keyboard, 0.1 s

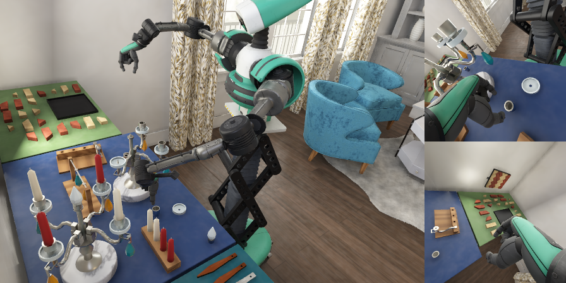R -347 475 1348, -1 100 -5, -96 0 29, 24, tips 15 20 124, 15 74 125, 6 44 74, -10 41 66, -22 40 59. L -152 793 853, 4 100 -2, 5 -2 -100, 28, tips 15 -17 124, 15 -76 126, 6 -44 74, -10 -40 66, -21 -40 59. Base. Camera 891, 5 52 85, 100 -9 0

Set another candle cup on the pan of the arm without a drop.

R> x1 L> d2 f8 s1 q2
